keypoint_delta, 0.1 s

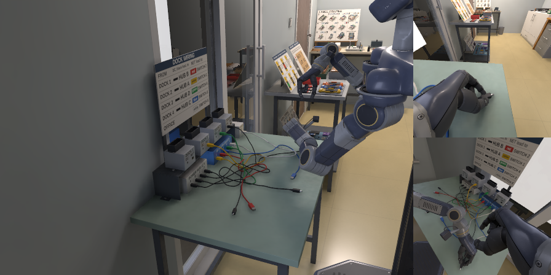R 437 440 1498, -1 93 -38, -100 0 1, 15, tips 15 26 124, 16 68 125, 7 44 74, -10 41 66, -21 39 60. L 484 700 1480, 58 82 -3, -5 0 -100, 0, tips 16 -37 124, 17 -58 125, 6 -44 66, -9 -40 59, -21 -40 53. Base. Camera 714, -2 38 92, 100 6 0

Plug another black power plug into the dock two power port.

R500500500504500500495500500t500500500i500500500m500500500r500500500l500500500 L498493495498501500498501500t502475489i503525488m500500497r500499498l500499499
